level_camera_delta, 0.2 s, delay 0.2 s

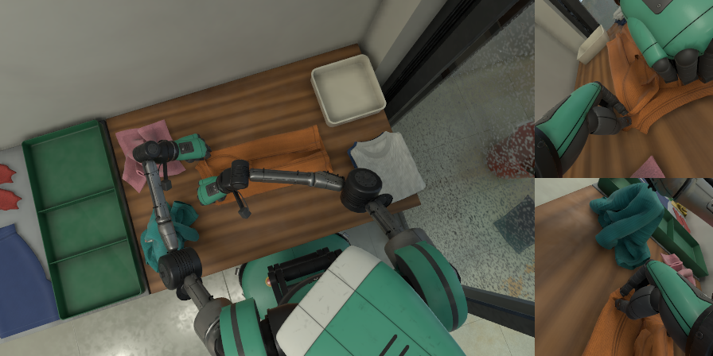R -164 1147 122, 1 100 -1, -95 1 -30, 0, tips 14 35 124, 17 49 125, 6 45 63, -10 43 56, -22 42 51. L -206 1148 260, 10 99 4, -95 11 -30, 0, tips 15 -43 125, 16 -57 126, 6 -44 70, -9 -40 62, -21 -40 56. Base. Camera 1164, 0 99 17, 100 0 0

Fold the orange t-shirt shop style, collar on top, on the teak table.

R499494500500500501500t502516495i503484493m500500500r500500500l501500501 L497494499499500501500t502484494i503518493m500500496r500500496l500500497 B500500500
